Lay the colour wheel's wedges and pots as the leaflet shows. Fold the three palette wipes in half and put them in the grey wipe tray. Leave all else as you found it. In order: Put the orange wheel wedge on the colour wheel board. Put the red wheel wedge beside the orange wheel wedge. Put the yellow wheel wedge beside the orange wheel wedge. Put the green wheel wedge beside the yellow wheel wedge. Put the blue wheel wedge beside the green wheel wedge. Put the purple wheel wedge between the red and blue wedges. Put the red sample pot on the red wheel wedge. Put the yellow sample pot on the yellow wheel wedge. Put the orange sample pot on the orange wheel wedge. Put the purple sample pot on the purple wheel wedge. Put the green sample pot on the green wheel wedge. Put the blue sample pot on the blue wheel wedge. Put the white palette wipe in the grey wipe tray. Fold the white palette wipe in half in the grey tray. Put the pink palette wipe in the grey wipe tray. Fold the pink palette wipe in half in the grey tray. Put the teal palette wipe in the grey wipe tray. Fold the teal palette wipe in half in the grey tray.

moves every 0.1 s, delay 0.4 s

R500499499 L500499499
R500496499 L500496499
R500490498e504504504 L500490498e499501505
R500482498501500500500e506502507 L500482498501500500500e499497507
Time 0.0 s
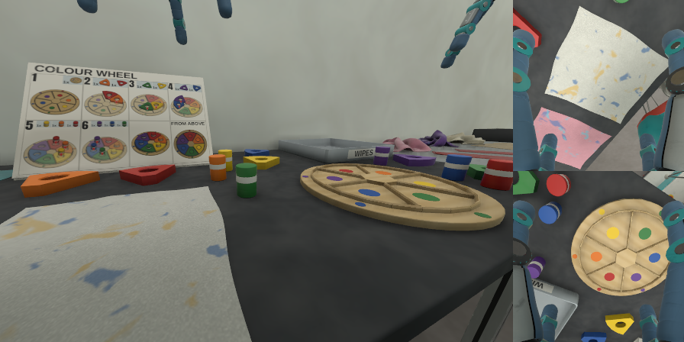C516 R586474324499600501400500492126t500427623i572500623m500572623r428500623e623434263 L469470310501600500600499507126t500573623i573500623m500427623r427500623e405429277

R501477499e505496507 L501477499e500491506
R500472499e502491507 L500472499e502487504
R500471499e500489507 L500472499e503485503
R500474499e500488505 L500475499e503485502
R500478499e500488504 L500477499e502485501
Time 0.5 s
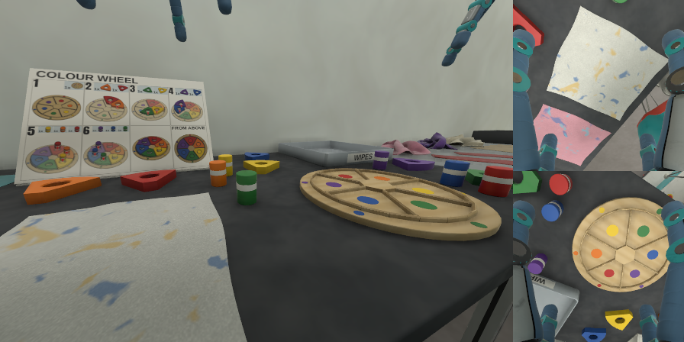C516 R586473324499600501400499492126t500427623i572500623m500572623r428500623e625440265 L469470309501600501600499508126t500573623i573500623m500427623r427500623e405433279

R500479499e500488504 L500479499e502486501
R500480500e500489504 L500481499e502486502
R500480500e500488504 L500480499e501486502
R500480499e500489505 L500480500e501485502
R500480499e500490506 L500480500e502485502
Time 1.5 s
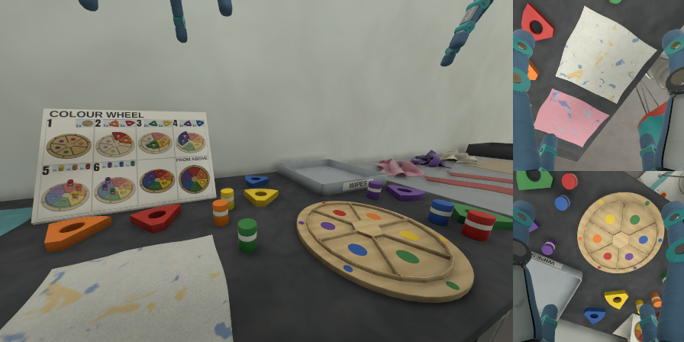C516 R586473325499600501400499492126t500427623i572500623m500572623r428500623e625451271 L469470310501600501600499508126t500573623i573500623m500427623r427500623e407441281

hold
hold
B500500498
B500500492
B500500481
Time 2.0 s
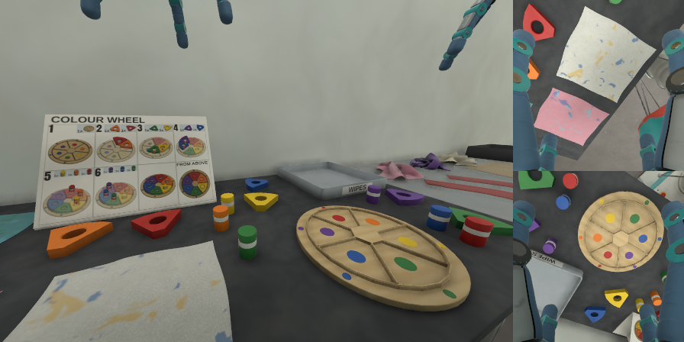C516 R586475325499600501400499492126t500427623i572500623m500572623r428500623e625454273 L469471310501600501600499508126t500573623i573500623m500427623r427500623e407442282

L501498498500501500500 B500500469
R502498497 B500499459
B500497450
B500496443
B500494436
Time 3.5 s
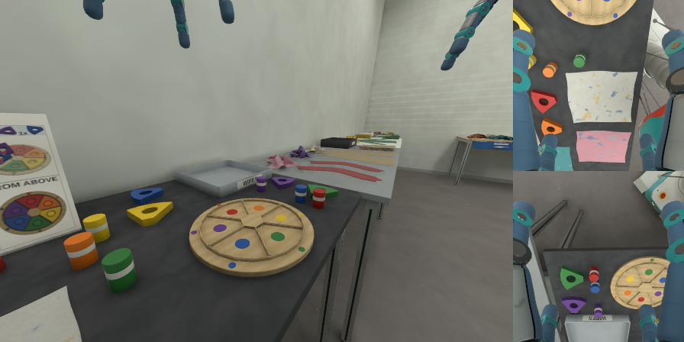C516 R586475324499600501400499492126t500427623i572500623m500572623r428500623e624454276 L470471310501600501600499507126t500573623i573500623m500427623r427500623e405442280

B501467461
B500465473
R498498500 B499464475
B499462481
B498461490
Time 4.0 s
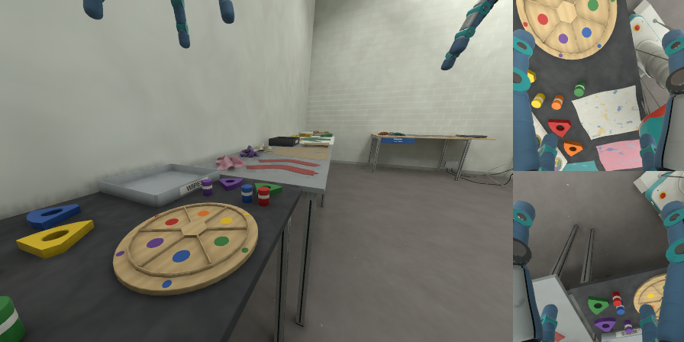C516 R586475324499600501400499492126t500427623i572500623m500572623r428500623e625454274 L470471310501600501600499507126t500573623i573500623m500427623r427500623e406442281

B501460499
R498498499 L498498498 B511460501
B525460511
R499502506499500500500 B538461519
L498501506499499500500 B547462521
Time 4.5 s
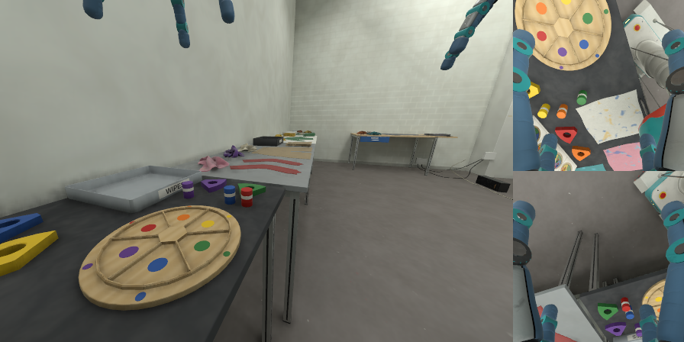C516 R586475325499600501400499492126t500427623i572500623m500572623r428500623e625454272 L470471310501600501600499507126t500573623i573500623m500427623r427500623e407442282

L499499501 B554463522
B557464522
B557465523
B552466523
B544466523
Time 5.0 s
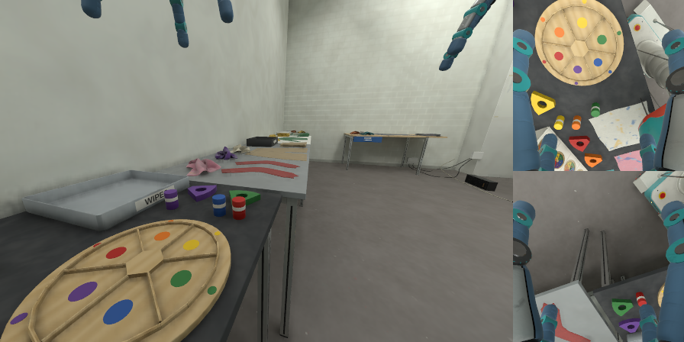C516 R586475325499600501400499492126t500427623i572500623m500572623r428500623e626454269 L469471310501600500600499508126t500573623i573500623m500427623r427500623e407442279

B532467524
B518467524
B505467527
B499467536
B497469532
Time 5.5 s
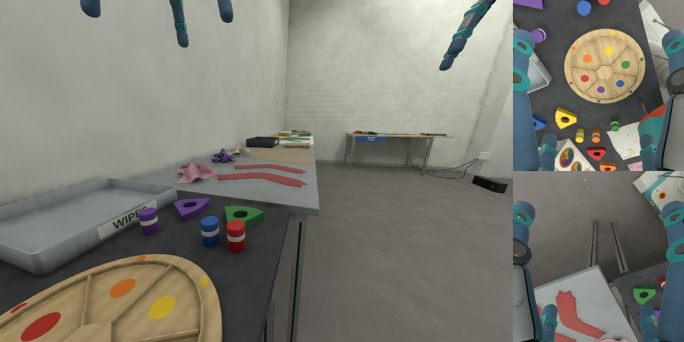C516 R586475325499600500400499492126t500427623i572500623m500572623r428500623e625454270 L469471310501600500600499508126t500573623i573500623m500427623r427500623e407442280

B497471534
R501500500 L501499499 B496472550
B496473558
B496476560
R501499500 B496478565
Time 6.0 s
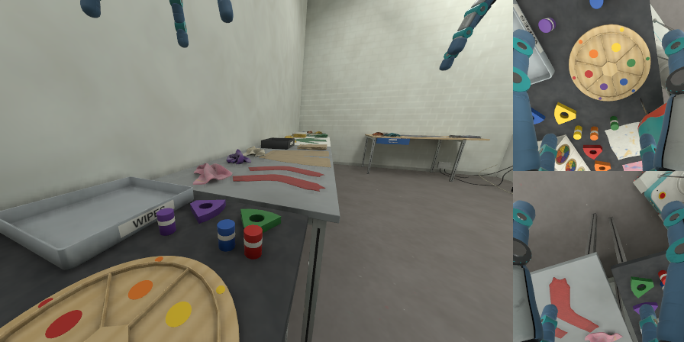C516 R586474325499600501400499492126t500427623i572500623m500572623r428500623e626454271 L469471310501600500600499508126t500573623i573500623m500427623r427500623e408442284

B497481569
R498498500 L498499500 B497483567
B498486566
B499488560
B499491550
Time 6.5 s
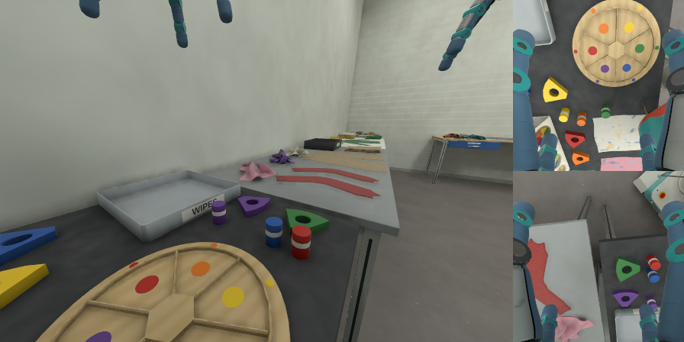C516 R586475325499600501400499492126t500427623i572500623m500572623r428500623e626454270 L469471310501600501600499508126t500573623i573500623m500427623r427500623e408442285

B499492540
B500494525
R501499498
R502499497 L502498499
R501498497 L501498498
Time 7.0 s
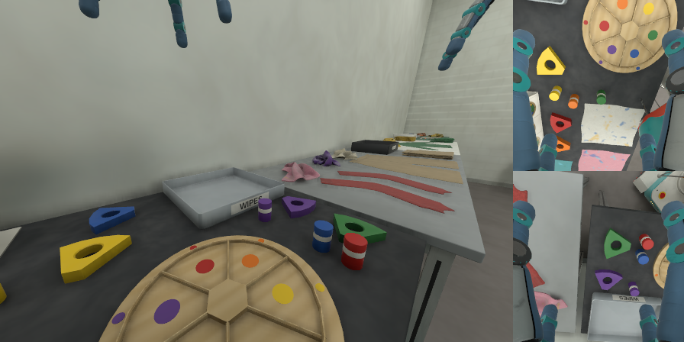C516 R585474325499600501400499492126t500427623i572500623m500572623r428500623e626454271 L469471310501600501600499508126t500573623i573500623m500427623r427500623e407442284

hold
hold
hold
hold
B500500500
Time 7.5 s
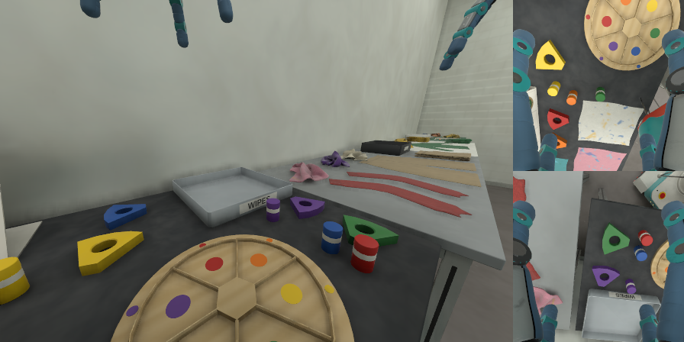C516 R586474325499600501400499492126t500427623i572500623m500572623r428500623e625454273 L469471310501600501600499508126t500573623i573500623m500427623r427500623e407442282

Li502500499r498500499
Li508500496r492500496
Li514500492r486500492
Li519500488r481500488
Li516500489r484500489
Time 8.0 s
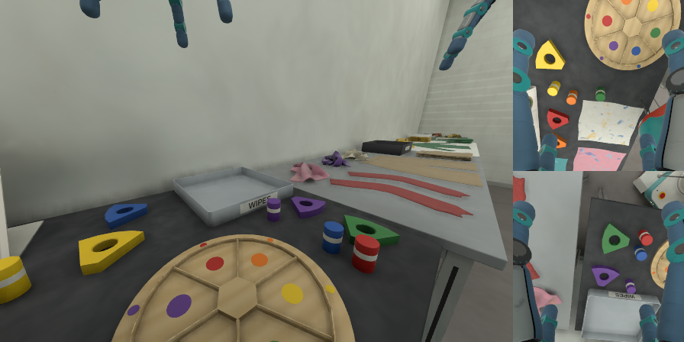C516 R586474325499600501400499492126t500427623i572500623m500572623r428500623e625454273 L469471310501600500600499508126t500573623i573500623m500427623r427500623e407442282

Li511500492r489500492
Li506500495r494500495
R501499499 Li502500498r498500498
Lt500499500i502500499m500501500r498500499
L498500498500499500500t500491500m500509500
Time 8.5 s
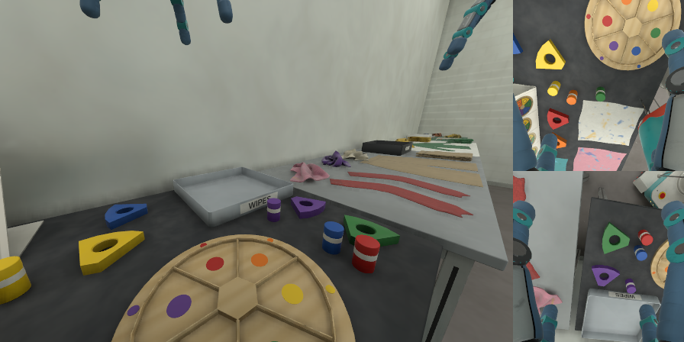C516 R586474325499600501400499492126t500427623i572500623m500572623r428500623e625454273 L469471310501600500600499508126t500573623i592500612m500427623r408500612e407442282

L494501495500497500500t500488500m500512500e492497496
L488504492500494500500m500509500e485497493
L482506489500491500500t500493502i498500501m500512503r502500501
L475509486500488500500t500502500i499500500m500502500r501500500
L470511483500485500500t500501499m500501499
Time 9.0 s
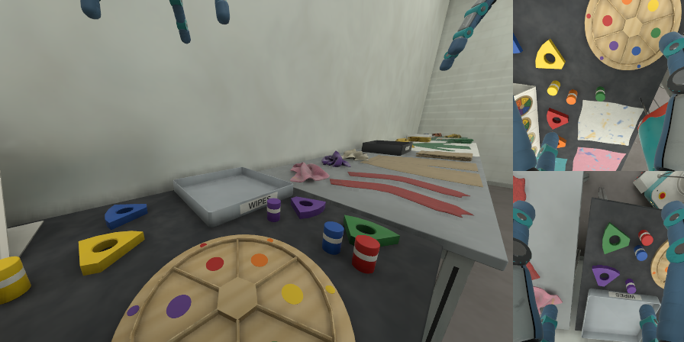C516 R586475325499600501400499492126t500427623i572500623m500572623r428500623e625454272 L468472309501600500600499510117t500565624i597500608m500435624r403500608e405442282

L467513480500483500500t500500498i502500499r498500499
L465514479500482500500t500495500i501500500m500506500r499500500
L464514479500482500500t500481501i499500501m500526500r501500501
L463514479499482500500t500499500i499500500m500499500r501500501
R499498499 L464514479499482500500t500504499
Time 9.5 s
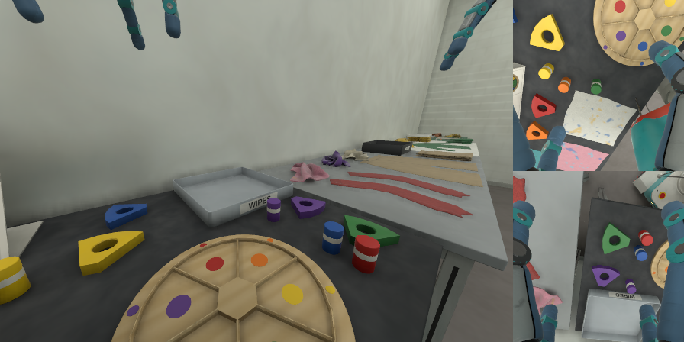C516 R586475325499600501400499492126t500427623i572500623m500572623r428500623e625454272 L456477303501600501595499530107t500562623i595500609m500442624r405500609e394443277

L464514479500481500500r499500499
L464514479500481500500i501500500
L464514479500482500500i499500501m500497499
R500499499 L465514480500482500500i500500501
L465514480499482500500
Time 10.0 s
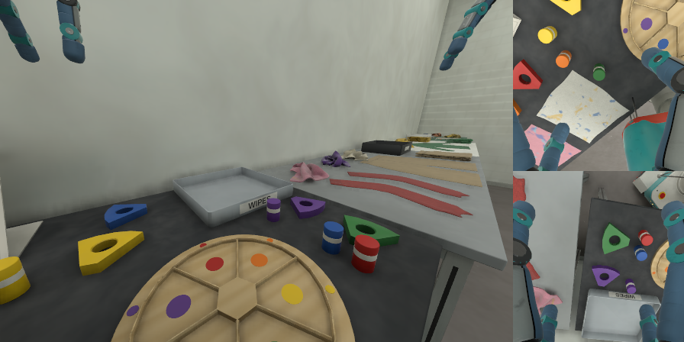C516 R586474325499600501400499492126t500427623i572500623m500572623r428500623e625454273 L437485292501600501580499560098t500557623i595500609m500445624r404500609e375447263

L465514480499482500500i501500499
L465514480500482500500
L464514479500482500500
L465514479500482500500
L465514480500482500500i502500498
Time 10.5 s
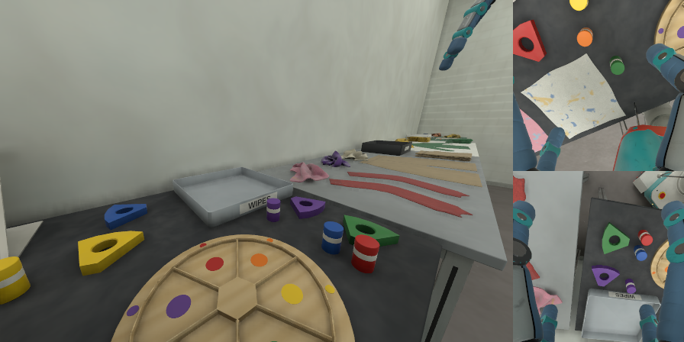C516 R586474325499600501400499492126t500427623i572500623m500572623r428500623e625454273 L418493281501600500555499583105t500559623i596500609m500441623r404500608e360450242

L465514480500482500500i502500498
L464514480500482500500i502500498
L465514480499482500500i502500498e506501457
L465514480499482500500i502500498e508502461
L465514481500482500500i502500498
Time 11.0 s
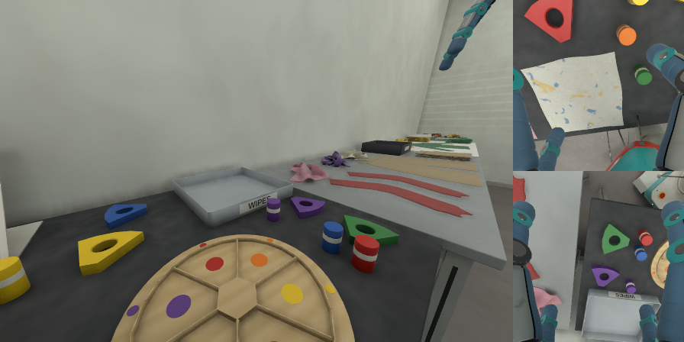C516 R586474325499600501400499492126t500427623i572500623m500572623r428500623e625454273 L398502270501600501524499597105t500559623i593500611m500441623r404500608e355452214

L464515480500482501500i502500498
L465514480500482501500
L465514481500482500500
L465515481500482500500e511499479
L467516482500482500500e509500483
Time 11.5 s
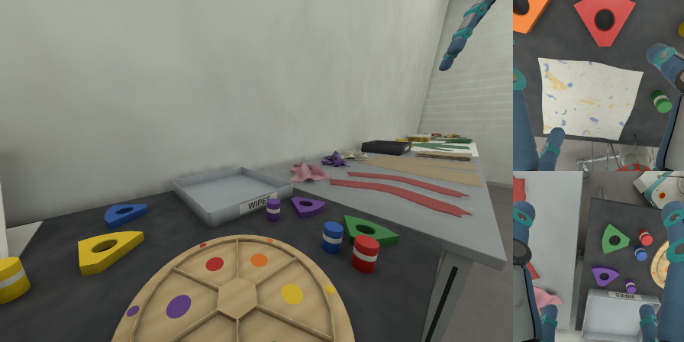C516 R586475325499600501400499492126t500427623i572500623m500572623r428500623e625454273 L379510259501600500490500600105t500559623i591500613m500441623r404500608e359452191

L469518484500482500500e506500491
L472523487500483500500
L475528489500486501500
L479532491500491501500
L482536495
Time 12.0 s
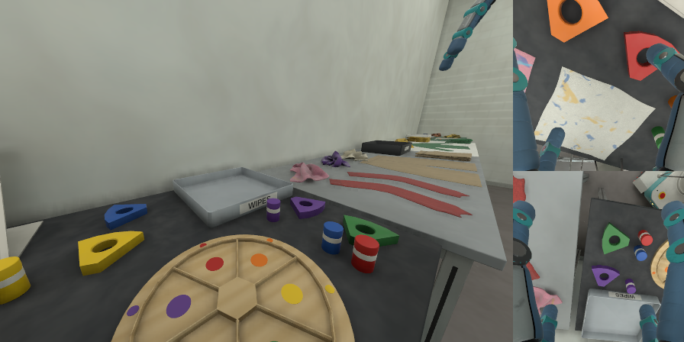C516 R586474325499600501400499492126t500427623i572500623m500572623r428500623e625454273 L361519249501600500458500591105t500559623i590500614m500441623r404500608e365451178

L487535498
L492530499e491505514
L496523500e493504511
L498516500e494505510
L499509500
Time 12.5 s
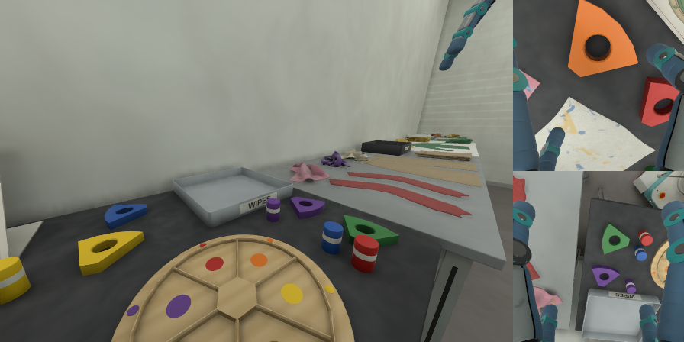C516 R586474325499600501400499492126t500427623i572500623m500572623r428500623e625454273 L349536244500600500443500582105t500559623i590500614m500441623r404500608e365450180

hold
hold
hold
hold
hold
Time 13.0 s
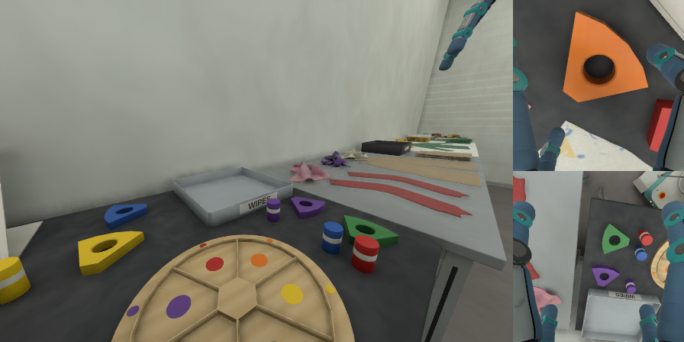C516 R586475325499600501400499492126t500427623i572500623m500572623r428500623e625454273 L347546244500600500443500582105t500559623i590500614m500441623r404500608e361452185

L500498500
hold
hold
L500499499
L499503499
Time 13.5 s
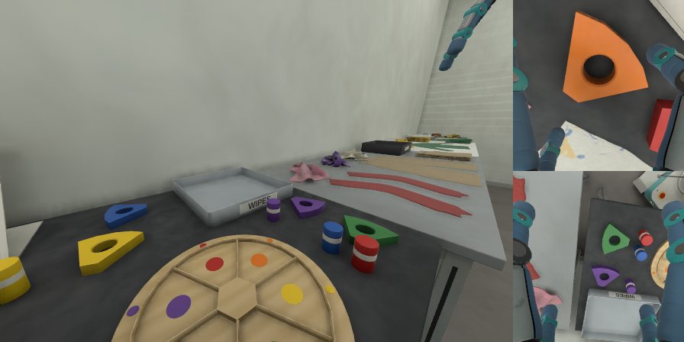C516 R586475325499600501400499492126t500427623i572500623m500572623r428500623e625454273 L347546244500600500443500582105t500559623i590500614m500441623r404500608e361452185

L499508499
L498511499
L497512498500499500500
L498513498
L499513499
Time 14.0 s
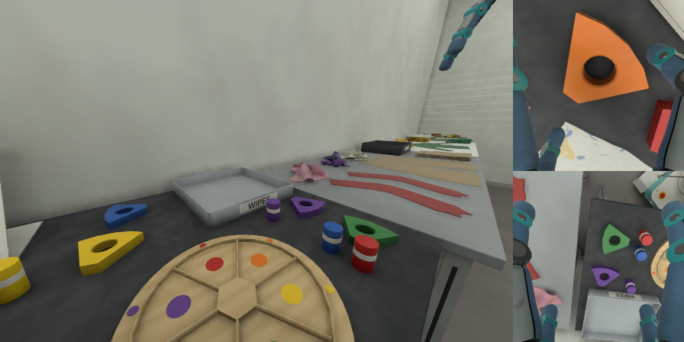C516 R586475325499600501400499492126t500427623i572500623m500572623r428500623e625454273 L347547244500600500443500582105t500559623i590500614m500441623r404500608e361452186

L499512499
L499511500
L499509500
L500506499500500501500
L500502499
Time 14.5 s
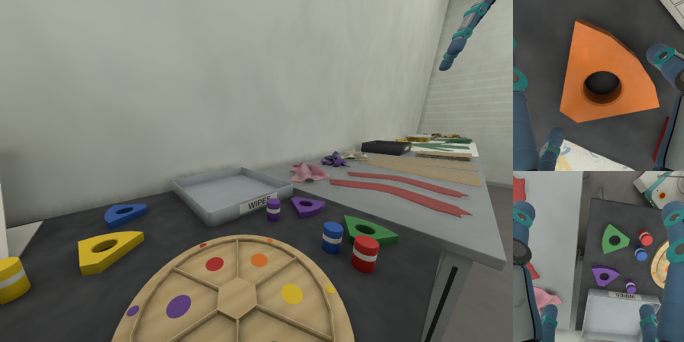C516 R586475325499600501400499492126t500427623i572500623m500572623r428500623e625454273 L346555244500600500442500582105t500559623i590500614m500441623r404500608e359453190

hold
hold
Lt500491500i506500495m500509500
Lt500488500m500512500
Lt500489500i506500495m500512500
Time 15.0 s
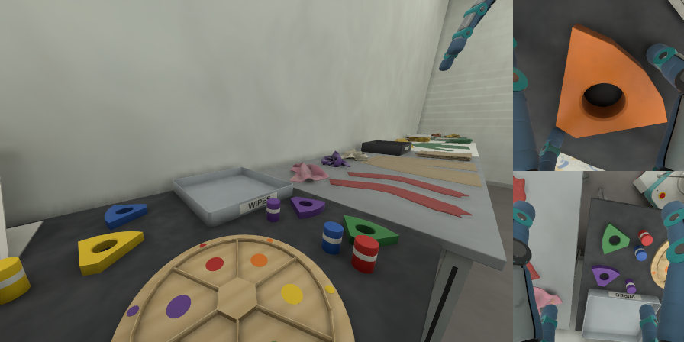C516 R586475325499600501400499492126t500427623i572500623m500572623r428500623e625454273 L345559244499600500442499582105t500559623i590500614m500441623r404500608e358454193

Lt500498500m500505500
Lt500504500m500505500
Lt500496501i499500501m500516499r503500503
Lt500487500i496500504m500525497r505500504
L500499500t500483499i493500506m500526496r505500504
Lt500479498m500528494r505500504
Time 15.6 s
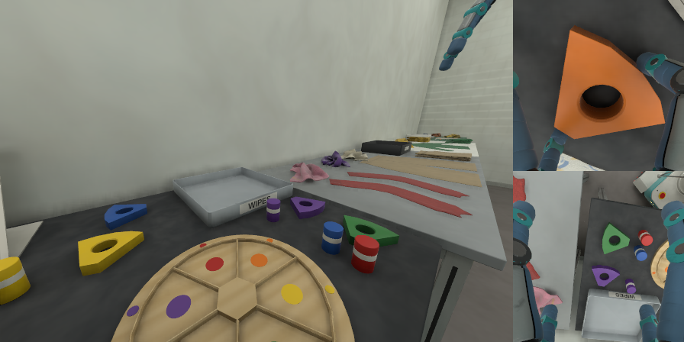C516 R586475325499600501400499492126t500427623i572500623m500572623r428500623e625454273 L345559244499600500442499582088t500551623i596500609m500450623r404500608e358454193

Lt500478497i494500504m500527494r505500504
Lt500480498i495500504m500526495r505500504
Lt500482498i496500503m500524495r506500504
Lt500483499i495500503m500523496r506500504
Lt500484499i497500502m500522496r506500504
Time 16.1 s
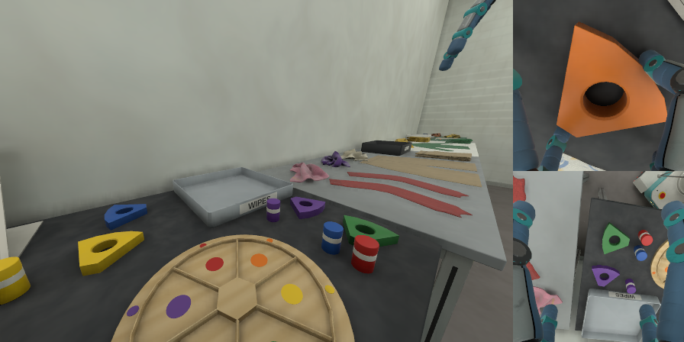C516 R586475325499600501400499492126t500427623i572500623m500572623r428500623e625454273 L345558244499600500442499582084t500552623i590500614m500455623r409500613e358454193

Lr506500503
Lt500485499i498500501m500521496r504500502
hold
L500497500r503500501
L500494500i498500501
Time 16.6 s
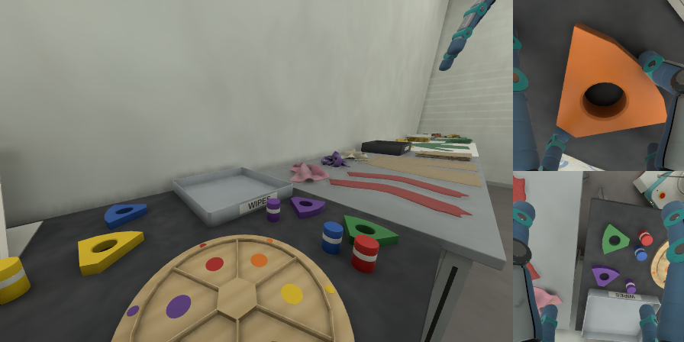C516 R586475325499600501400499492126t500427623i572500623m500572623r428500623e625454273 L345559244499600500442499582084t500552623i583500618m500454623r416500618e358454193

L500490499
L501485499i498500501m500522496r502500501
L501480500
L500475500
L503473500t500483499i498500501e507499483
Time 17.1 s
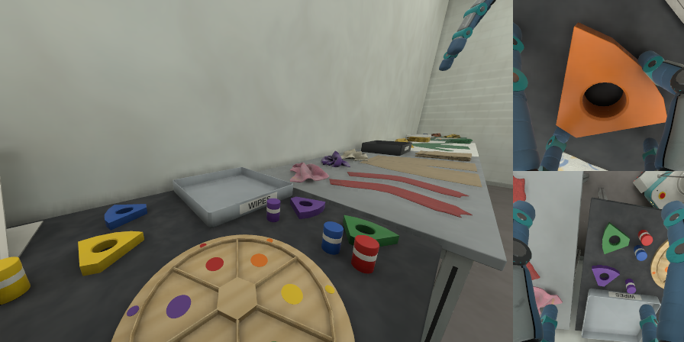C516 R586475325499600501400499492126t500427623i572500623m500572623r428500623e625454273 L345558244499600500442499582084t500552623i581500620m500454623r422500621e358454193

L506472502t500480498m500527495
L512473505500502500500t500479498m500528494
L521475508500505499500t500479497m500529493
L530480513500507499500i499500500
L537488516500508500500
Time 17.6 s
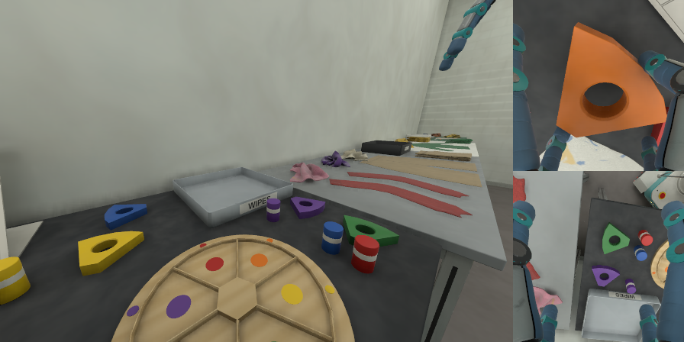C516 R586475325499600501400499492126t500427623i572500623m500572623r428500623e625454273 L346547244499600500442499582084t500552623i579500620m500454623r424500622e361452186

L541494517500508500500
L542497517500508500500i498500501e491505518
L541498517500508500500e489508522
L541498518500508500500
L542498518500508500500
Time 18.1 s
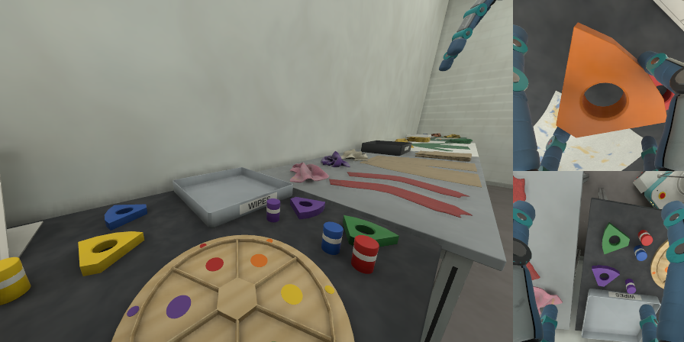C516 R586475325499600501400499492126t500427623i572500623m500572623r428500623e625454273 L359536250499600500450499587084t500551623i577500621m500454623r424500622e362451184

L542499517500508500500
L535499514500507500500
L522498509500504500500
L514498506500502499500
L512499505500502499500
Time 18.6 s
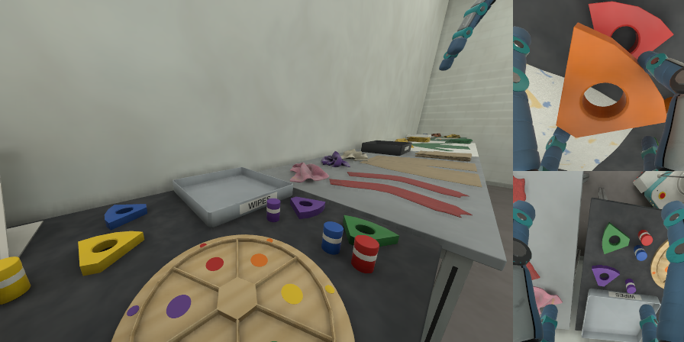C516 R586475325499600501400499492126t500427623i572500623m500572623r428500623e625454273 L384536261499600500465499594084t500551623i575500622m500454623r424500622e355454202

L512499505500503500500
L511498505500503500500
L512498504500502500500e503497515
L518499506500503500500e506486527
L530498512501506501500e514471547
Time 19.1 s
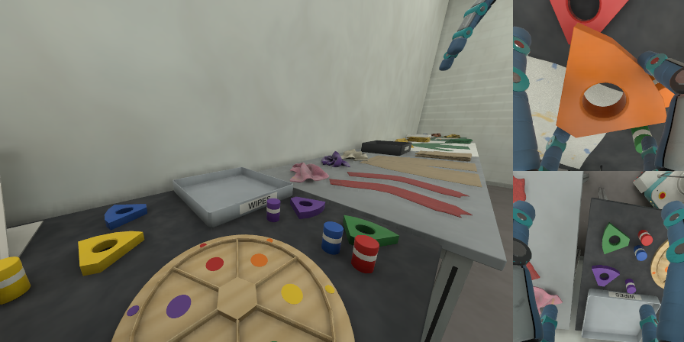C516 R586475325499600501400499492126t500427623i572500623m500572623r428500623e625454273 L394536266500600500471500596084t500551623i575500622m500454623r424500622e354456211

L541496518501508502500e522465565
L546495521500509502500e528468571
L544497519500508501500
L541499517500508500500
L541498517500508500500
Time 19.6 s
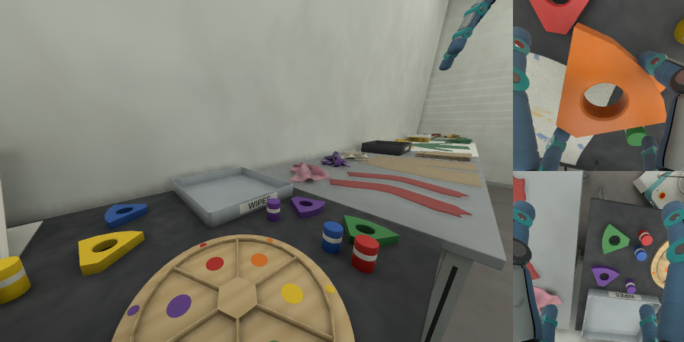C516 R586474325499600501400499492126t500427623i572500623m500572623r428500623e625454273 L402536269501600500476500597084t500551623i575500622m500454623r424500622e355454222

L542498518500508500500
L542498518500508500500e539493540
L541498518501508500500e539494535
L541497518501508499500e537498530
L542498518500508499500e537501528
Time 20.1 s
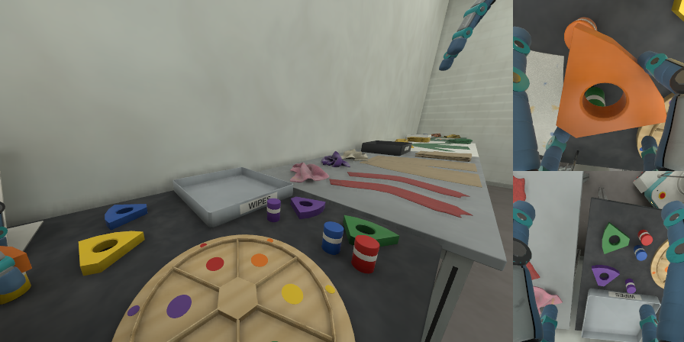C516 R586474325499600501400499492126t500427623i572500623m500572623r428500623e625454273 L426535280499600500492500600084t500551623i575500622m500454623r424500622e371442255

L541498518500508500500
L541498518500508500500
L541498518500508500500
L542498518501508500500
L542498518501508500500
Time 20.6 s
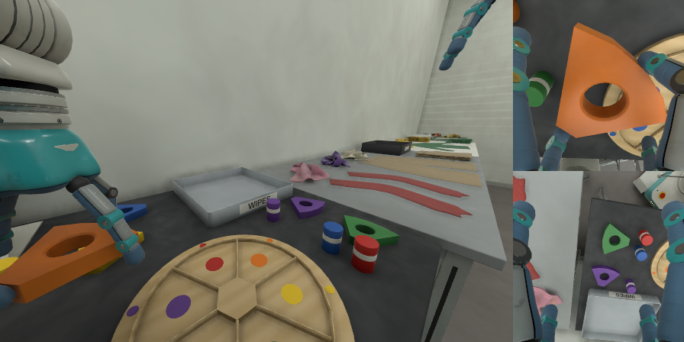C516 R586475325499600501400499492126t500427623i572500623m500572623r428500623e625454273 L451535291499600500509500600084t500551623i575500622m500454623r424500622e395441276

L542498518500508499500
L542499518500508499500
L542501518501508500500e539513510
L539505517501508500500e538514508
L532512514500507500500e532518507
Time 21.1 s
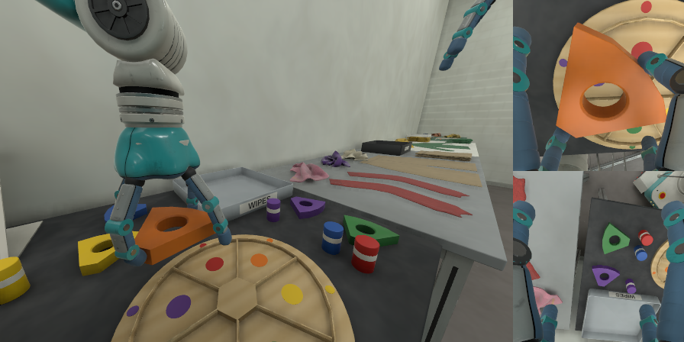C516 R586475325499600501400499492126t500427623i572500623m500572623r428500623e625454273 L474535302499600500524500597084t500551623i575500622m500454623r424500622e415446286

L523519510500505500500e524521506
L514523506e519520505
L507522503
L503519500
L501515499
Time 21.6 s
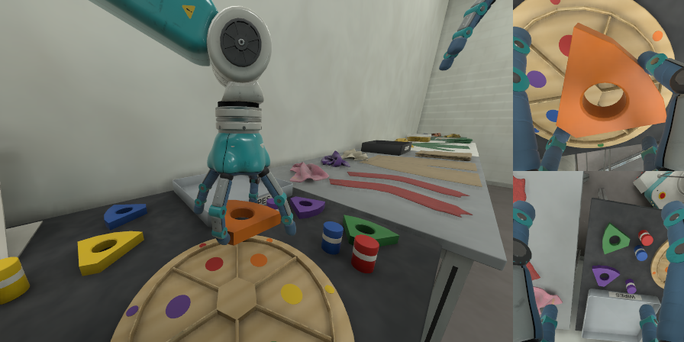C516 R586475325499600501400499492126t500427623i572500623m500572623r428500623e625454273 L492538310499600500536500593084t500551623i575500622m500454623r424500622e430452290

L500510499
L500505500
hold
hold
hold
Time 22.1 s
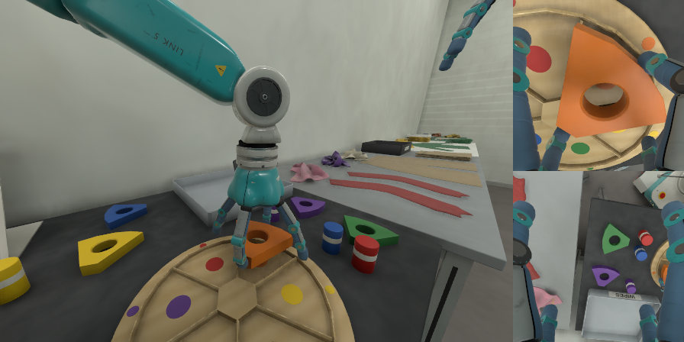C516 R586475325499600501400499492126t500427623i572500623m500572623r428500623e625454273 L497550312499600500538500593084t500551623i575500622m500454623r424500622e436462292

L500501499501501499500
L501503498501501498500
L502504498
L502504498500500499500
hold
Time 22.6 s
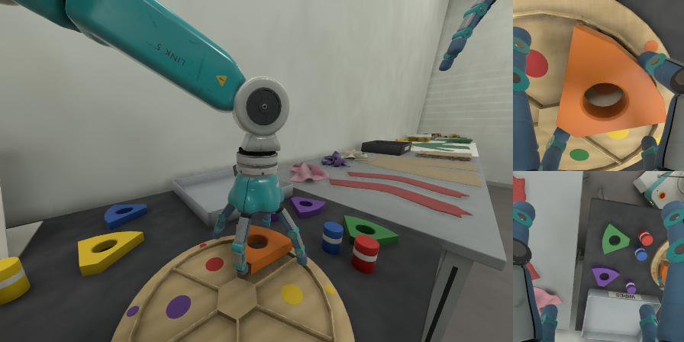C516 R586475325499600501400499492126t500427623i572500623m500572623r428500623e625454273 L497551312499600500538500593084t500551623i575500622m500454623r424500622e437462292

L500500499500501499500
hold
hold
hold
hold
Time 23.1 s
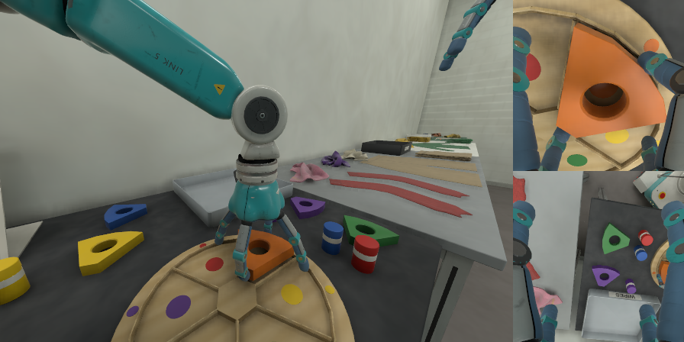C516 R586475325499600501400499492126t500427623i572500623m500572623r428500623e625454273 L497554312502600501539499592084t500551623i575500622m500454623r424500622e436464292

L500500499
L500501499
L501501499500499501500
L501501499
L500502499
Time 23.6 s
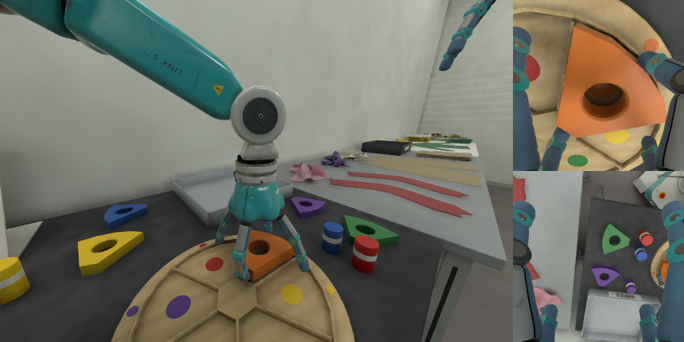C516 R586475325499600501400499492126t500427623i572500623m500572623r428500623e625454273 L497554312502600501539498592084t500551623i575500622m500454623r424500622e436464292

L500502500
L500498499
hold
hold
hold
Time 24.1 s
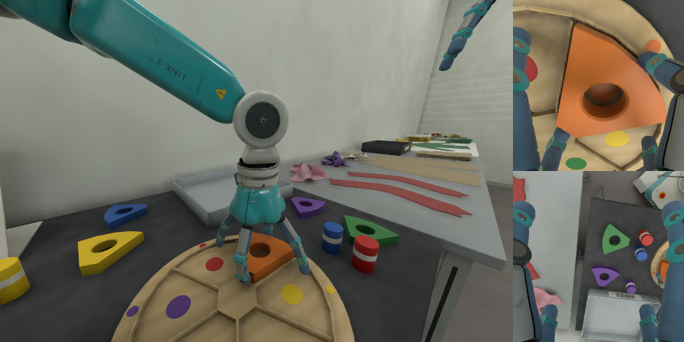C516 R586475325499600501400499492126t500427623i572500623m500572623r428500623e625454273 L498555312501600501538499592084t500551623i575500622m500454623r424500622e437465293

hold
L500499500
hold
hold
hold
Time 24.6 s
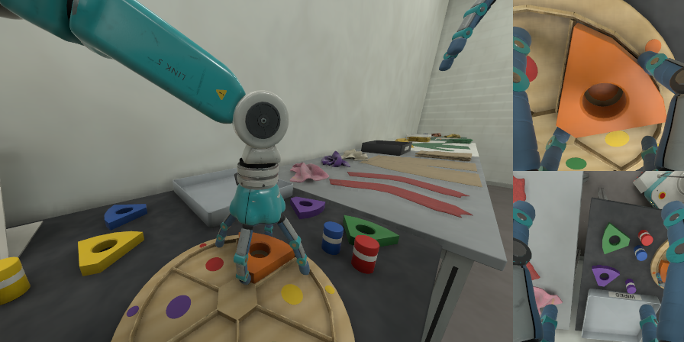C516 R586475325499600501400499492126t500427623i572500623m500572623r428500623e625454273 L498555312501600501538499592084t500551623i575500622m500454623r424500622e437465293

L500500500501500500500
hold
L499501500
hold
L500499500
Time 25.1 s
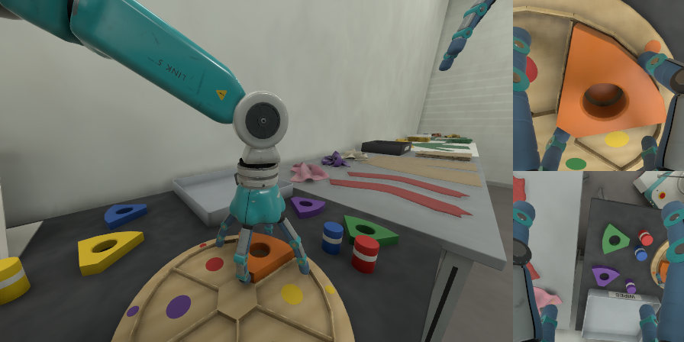C516 R586475325499600501400499492126t500427623i572500623m500572623r428500623e625454273 L498555312501600501538499592084t500551623i575500622m500454623r424500622e437465292

hold
L500499499
hold
hold
hold
